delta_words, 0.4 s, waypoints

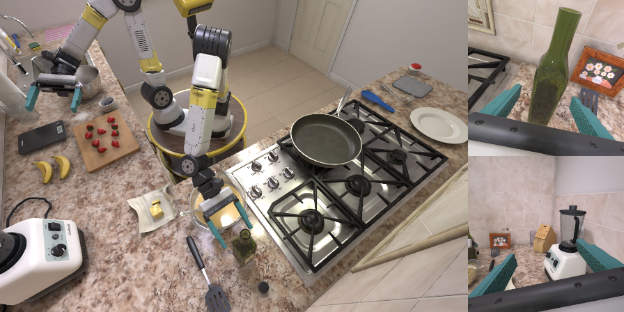R -618 451 551, 22 10 -97, -94 -26 -24, 110. L -5 680 198, 50 50 -70, -81 0 -58, 90. Camera 1732, -1 80 60, 100 2 0

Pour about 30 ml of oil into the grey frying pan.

R right 0 L right 29 down 29 near 41 ccw 1 close 14
